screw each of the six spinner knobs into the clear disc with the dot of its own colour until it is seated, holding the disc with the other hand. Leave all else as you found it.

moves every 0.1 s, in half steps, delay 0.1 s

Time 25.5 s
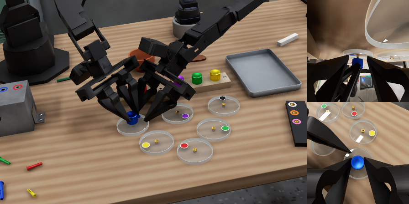C535 R478630420538588470437501423024 L484631422435558451565508424036

hold
R506482498495500497511
hold
hold
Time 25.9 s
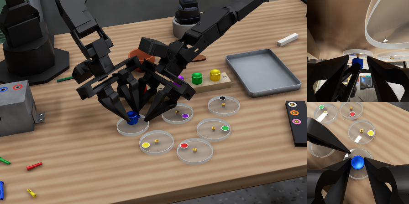C535 R478630420537587468435500424029 L484632422435558451565508424036

hold
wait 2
R506484495504464507500
R506486492510426518500
R506486485513396528500
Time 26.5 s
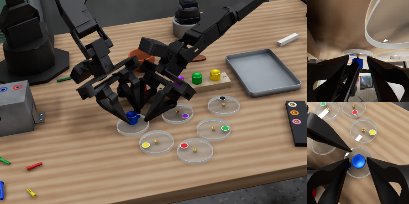C535 R478631421536589472444497417035 L484632422435558451565508424036

R503486482514386533500
R507484489508378538500
R509482495499372542500
R509482495489370543500
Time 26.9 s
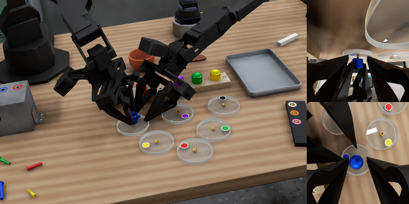C535 R478631420526597501505499400035 L484632422435558451565508424036

R512482498480370542500
R513484497479370531500
R512484495481370515500
R511484491488370505500
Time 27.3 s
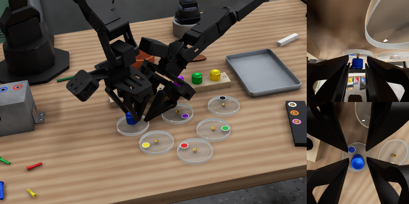C535 R478630421502600504571501430035 L484632422435558451565508424036

R507484489493372498500
R510484490495372497500
R511486491496372495500
R511486491496372495500
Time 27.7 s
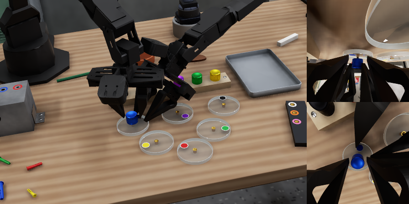C535 R478630421499600502600500505035 L484632422435558451565508424036

R509486492496372495500
R509486492496372495500
R509486492496372495500
R509486492496372495500
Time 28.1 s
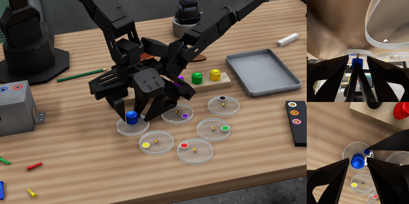C535 R478630421499600502577499564035 L484632422435558451565508424036

R509486492496374495500
R509486492496402495500
R509486492496442495500
hold
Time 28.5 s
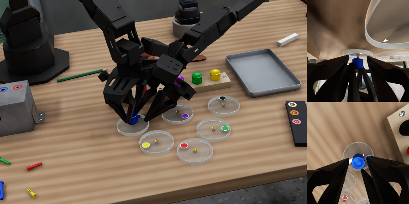C535 R478630421499600502523498597035 L484632422435558451565508424036

hold
R508486494497546497465
R505484493497598497500
R505484493497638497500
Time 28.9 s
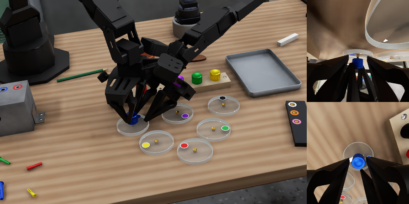C535 R478630421500600502538498593025 L484632422435558451565508424036

R505484493496650498500
R505484493496654498500
R505484493497654500500
R505484493496652498500
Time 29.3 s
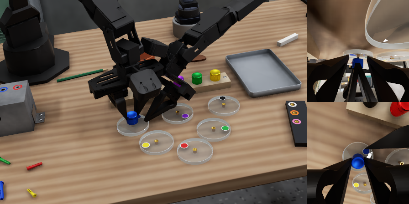C535 R478630421499600502591500541023 L484632422435558451565508424036

R505484493496652498500
R505484493496652498500
R505486493496652498500
R505486493496652498500
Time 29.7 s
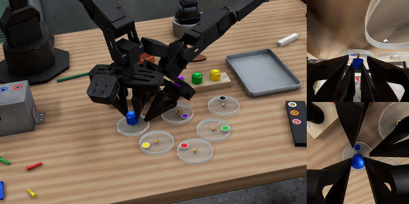C535 R478630421499600502584502446023 L484632422435558451565508424036

R505486493499652498500
R505486493499652498500
R505486493499654498500
R505486493497654500500
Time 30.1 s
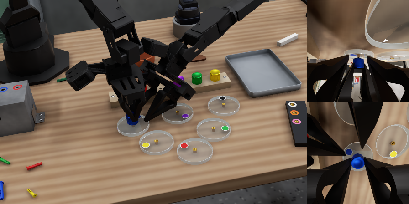C535 R478630421500600502513502401023 L484631422435558451565508424036

R505486493497646500500
R505486493496604498500
R505486493497558497500
hold
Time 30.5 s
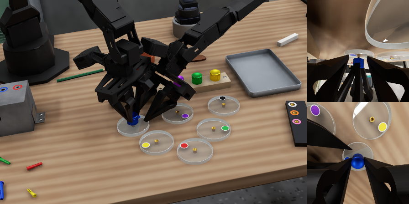C535 R478630421500600502452502412023 L484631422435558451565508424036

hold
R506484495496454495510
R506484495496404495508
R506482495496364495500
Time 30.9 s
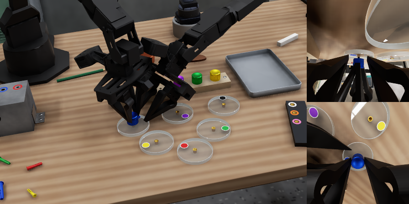C535 R478630421500600502458502409030 L484631422435558451565508424036

R505482493495352494500
R505482493495348494500
R505482493495348494500
R505482493496348495500
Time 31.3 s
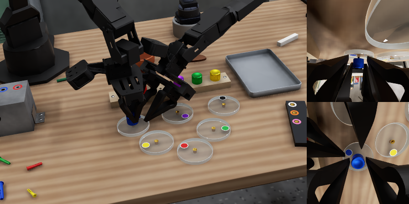C535 R478630421500600502550502414031 L484632422435558451565508424036

R505482493496348495500
R505482493496348495500
R505482493495348494500
R506482492495348494500
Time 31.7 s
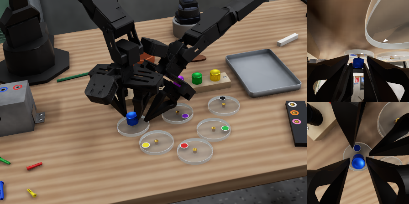C535 R478630421499600502596501473031 L484632422435558451565508424036

R506482492495348494500
R505482493495348494500
R505482493495348494500
R506482495495348494500
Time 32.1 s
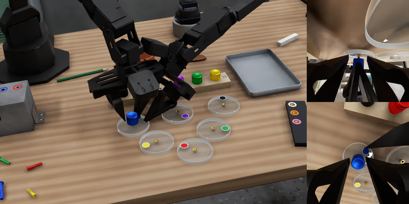C535 R478630421500600502582499557031 L484632422435558451565508424036

R506482495496356495500
R506482495496396495500
hold
hold
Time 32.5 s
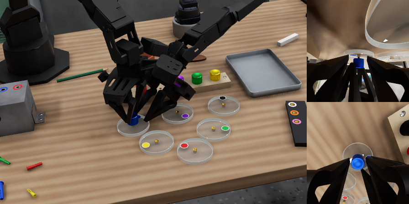C535 R478630421500600502523498597031 L484632422435558451565508424036

R505482493496494495500
hold
hold
R505482493497548497468
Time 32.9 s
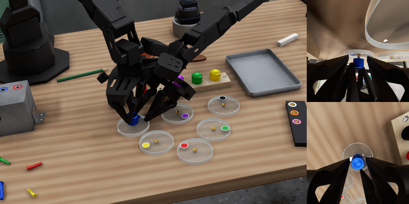C535 R478630421500600502518498598031 L484632422435558451565508424036

R505484493497598497500
R505484493497638500500
R505484493497650500500
R505484493497652500500
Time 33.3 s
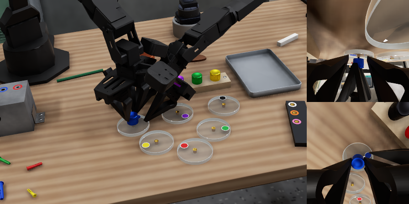C535 R478630421500600502565498576024 L484632422435558451565508424036

R505484493497652500500
R505486493497652500500
R505486493497652500500
R505486493497652500500
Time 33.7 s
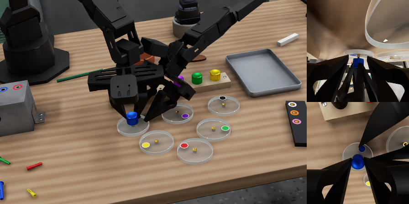C535 R478630421500600502599501488023 L484631422435558451565508424036

R505486493497652500500
R505486493497652500500
R504486492497652500500
R504486492497654500500
